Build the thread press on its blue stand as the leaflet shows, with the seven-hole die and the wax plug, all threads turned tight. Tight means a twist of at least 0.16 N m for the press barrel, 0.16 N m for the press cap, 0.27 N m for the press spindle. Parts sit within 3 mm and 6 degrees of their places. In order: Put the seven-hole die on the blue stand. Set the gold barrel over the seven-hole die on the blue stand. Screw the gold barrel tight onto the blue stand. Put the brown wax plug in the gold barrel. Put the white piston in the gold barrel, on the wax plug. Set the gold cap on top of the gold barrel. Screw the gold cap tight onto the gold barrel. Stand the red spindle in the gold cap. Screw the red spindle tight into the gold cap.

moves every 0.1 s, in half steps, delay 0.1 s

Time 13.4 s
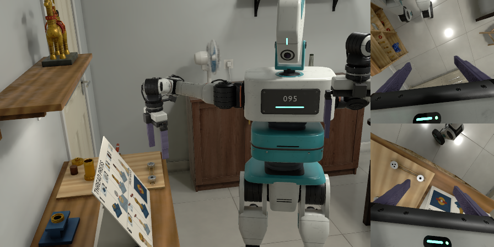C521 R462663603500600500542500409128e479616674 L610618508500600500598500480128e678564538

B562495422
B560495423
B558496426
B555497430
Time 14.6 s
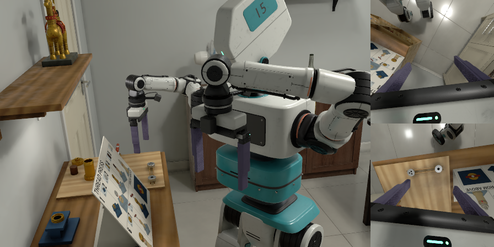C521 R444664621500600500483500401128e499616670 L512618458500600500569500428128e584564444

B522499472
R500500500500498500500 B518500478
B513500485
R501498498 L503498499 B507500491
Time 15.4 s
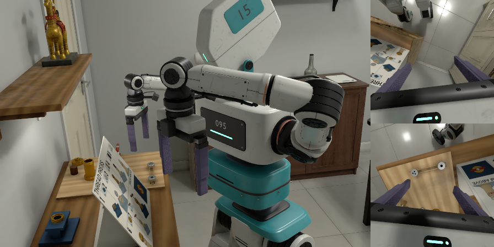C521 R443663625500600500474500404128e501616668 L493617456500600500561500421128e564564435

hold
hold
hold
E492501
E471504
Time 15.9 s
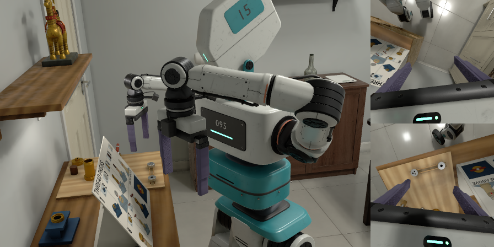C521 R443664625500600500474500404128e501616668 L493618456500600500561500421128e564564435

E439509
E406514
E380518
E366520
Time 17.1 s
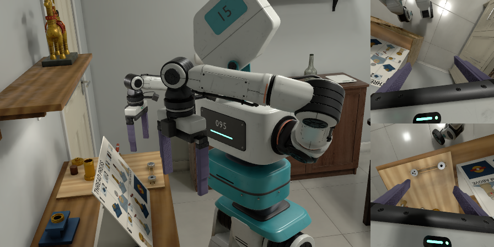C521 R443664625500600500474500404128e501616668 L493618456500600500561500421128e564564435

hold
hold
R480510509501490502460e496488500
R457522517501478506460e494476501
R434532526500468509460
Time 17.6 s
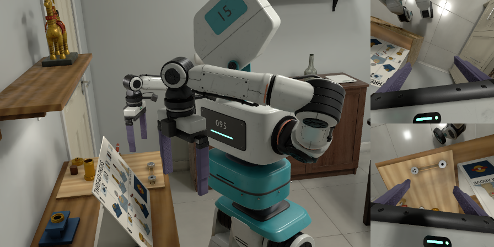C521 R439665626499600500479500402128e501615668 L493617456500600500561500421128e564564435

R419536532502462512500
R411540534502458515500
R409540535499456514460
R409540535499456514467e469512494
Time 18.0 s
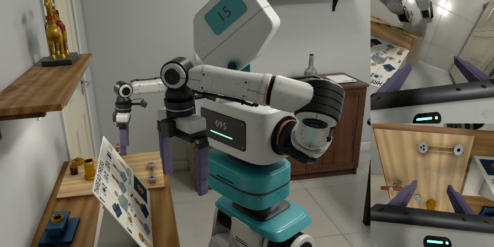C521 R422673633491600499508499400088e496612667 L493618456500600500561500421128e564565435

R411538534499456514500e467516494
R412538536497456515500
R414540535494458515500
R424542529495462512500
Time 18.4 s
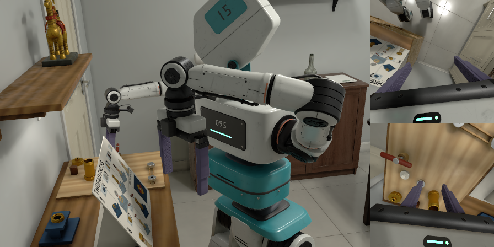C521 R403682641483598492541499409057e488615666 L493618456500600500561500421128e564564435

R437538522497468511500
R461534513498478508500
R483526507498486505500
R495514503
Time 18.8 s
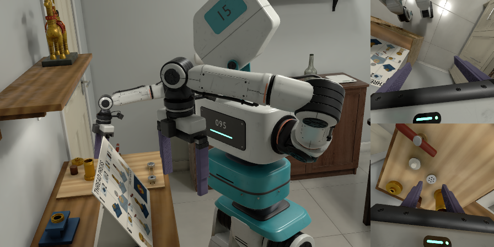C521 R392691645480597485559499419057e479616664 L493618456500600500561500421128e564564434

hold
R499500498
hold
R500502500
R500518500
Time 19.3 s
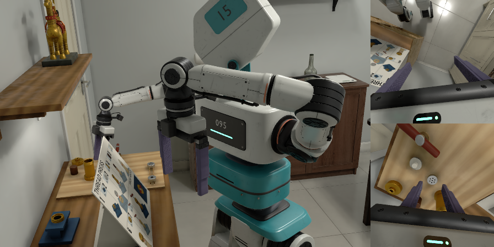C521 R391692645480597485560500420057e479616664 L493618456500600500561500421128e564564434

R501536502
R501536502
R498526501e499510498
R500514500e497508499
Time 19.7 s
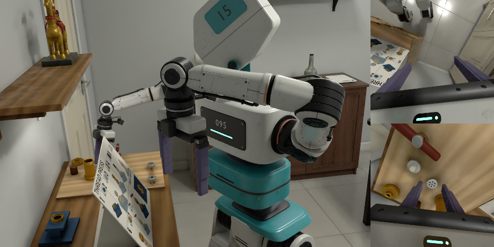C521 R391697645480597485560500420057e478616663 L493618456500600500561500421128e564564435

hold
R500500500
hold
R500500500498500501460
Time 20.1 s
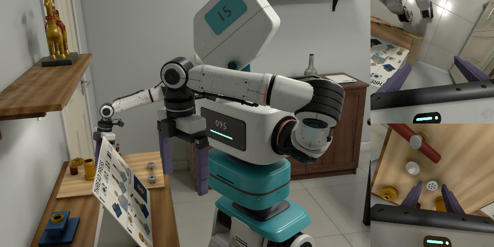C521 R391699645480597485560500420057e478617663 L493618456500600500561500421128e564565435

R500500500498500501460
R500500500500500500460
hold
R500500500500500500462
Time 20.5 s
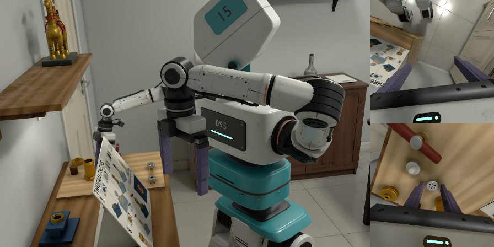C521 R391699645479596484560500420038e478617663 L493618456500600500561500421128e564564435

hold
R500496500
R500476500
R501450497500498500500
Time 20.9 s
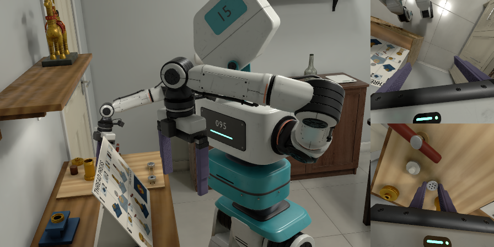C521 R391698645479597484560500420034e478617663 L493618456500600500561500421128e564565435

R500424488500494500500
R498408476500492500500
R496410456500492500500
R494422437500492500500e477500492
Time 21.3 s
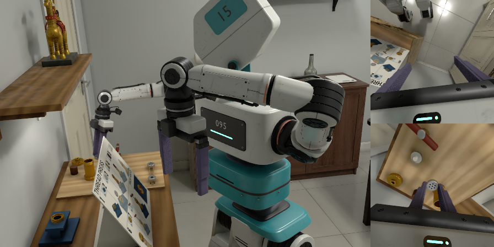C521 R391681641479596483564500423034e479615664 L493618456500600500561500421128e564565435

R492444417501492497500
R489464403499492498500
R487484395500492500500
R484494394498492501500
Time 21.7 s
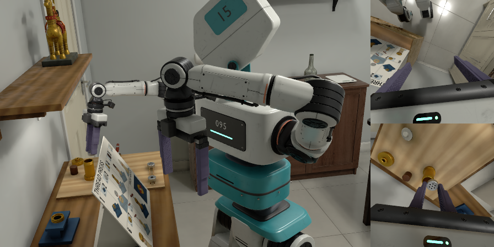C521 R389670622481597483568500427034e473615661 L493618456500600500561500421128e564565435

R482500395498490501500
R481502396500490500500
R481504396500492500500
R480504394498492501500
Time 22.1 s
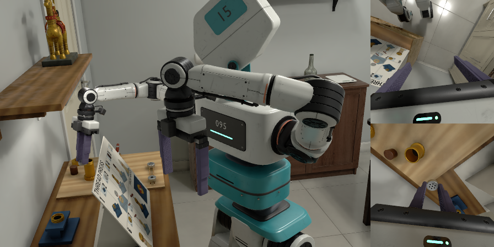C521 R385670599482597482573500432034e461613655 L493618456500600500561500421128e564565435

R482508395498492501500
R488512397500492500500
R491512395500492500500
R493514394498492501500e451492441 Le502500499
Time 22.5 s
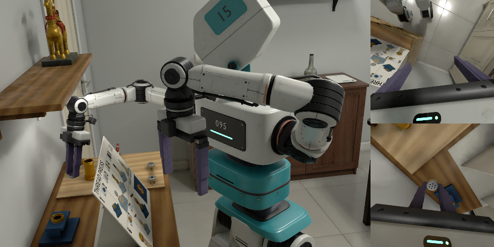C521 R382673576484597480577500436034e447612644 L493618456500600500561500421128e564565435

R494516396498492501500
R492514396498492501500
R495518397500490500500
R496518399499492503500
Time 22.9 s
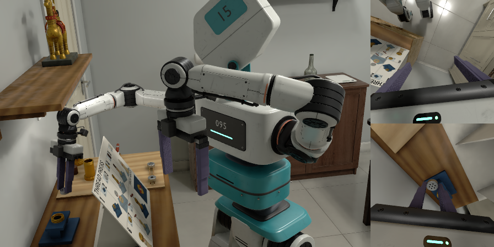C521 R380676553485597479581500441034e437611629 L493618456500600500561500421128e564564435

R497516410499494503500
R499514425498494501500
R498514448
R499516470500498500500
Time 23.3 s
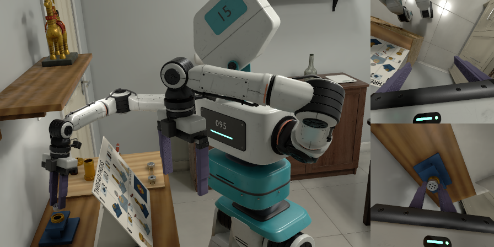C521 R380680534486596478584500445034e430612614 L493618456500600500561500421128e564564435

R500510488
hold
R500500500
hold
R498500501
R497502502
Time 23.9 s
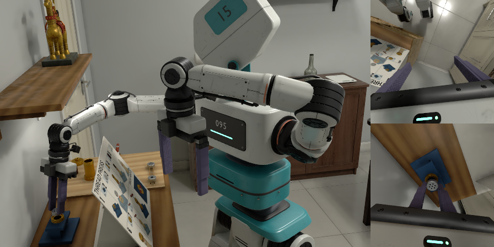C521 R380682532486597478584500446034e429613610 L493618456500600500561500421128e564564435

R495506503
R497508502
R499508503e498494501
R501508502
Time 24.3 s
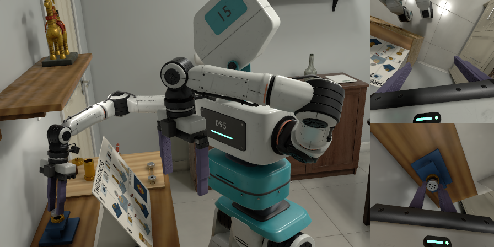C521 R379683532486597478584500446034e429614610 L493618456500600500561500421128e564564435

R500508500
R500510500
R500510500
R500508500
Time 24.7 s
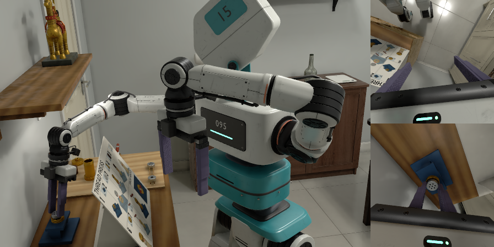C521 R379685532486597478584500446034e429613610 L493618456500600500561500421128e564565435

R500508500
hold
R500502500
hold
hold
R500502500500500500533
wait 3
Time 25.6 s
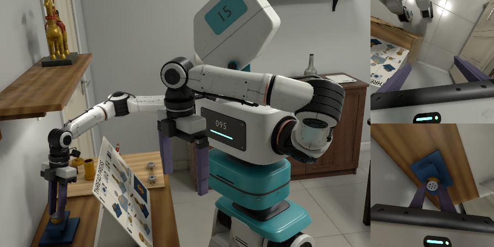C521 R379687532486597478584500446034e429614610 L493618456500600500561500421128e564565435

hold
hold
hold
hold
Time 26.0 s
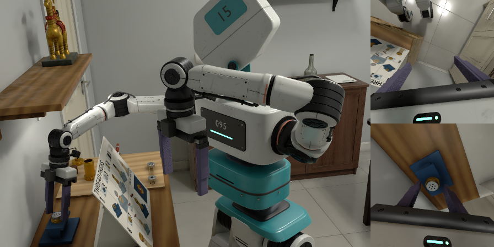C521 R379687532486597478584500446067e429614610 L493618456500600500561500421128e564565435

R501496502
R499484507500502500500
R499474526502506499500
R499478560503512498500
R501484587504518495500
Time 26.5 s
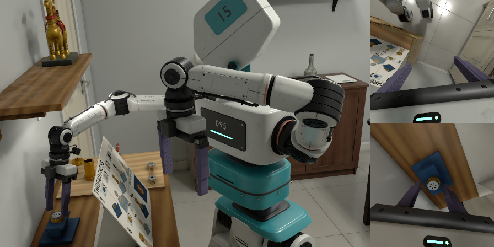C521 R379684535486597479583500444067e429613612 L493618456500600500561500421128e564565435

R500486603506522494500
R501484607508522493500
R503484608508522493500
R503484608507524492500
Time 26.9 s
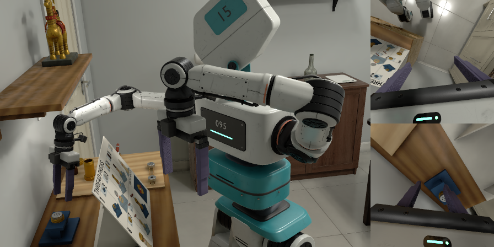C521 R379680556486598485573500432067e435612625 L493618456500600500561500421128e564565435

R503484608507524492500
R503484608505522493500
R505484607505522493500
R508484608507524492500
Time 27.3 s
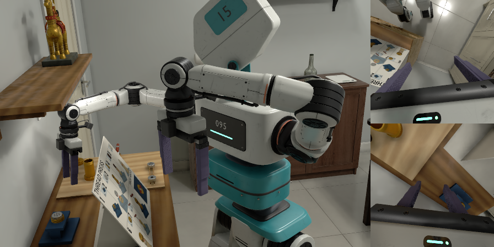C521 R380677580490599491560499420067e442612637 L493618456500600500561500421128e564565435

R511486609507524492500
R512488608505522493500
R512488608505522493500
R513492601505522493500
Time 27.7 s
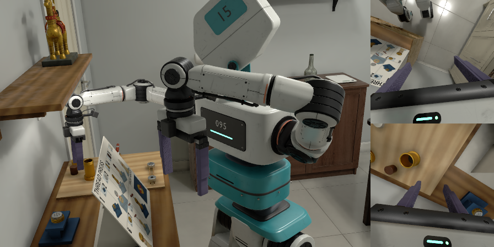C521 R382673604494600496545499411067e450612646 L493618456500600500561500421128e564565435

R510496586503518494500
R506502568503514494500
R504508544503510496500
R501510522502506499500
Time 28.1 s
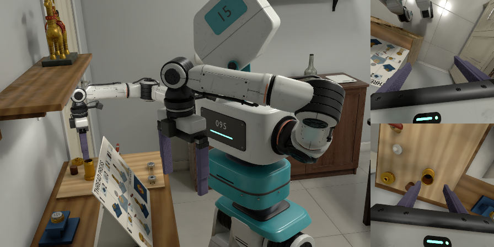C521 R384672623499600499532499405067e455612650 L493618456500600500561500421128e564565435

R500506509
hold
hold
R500516500
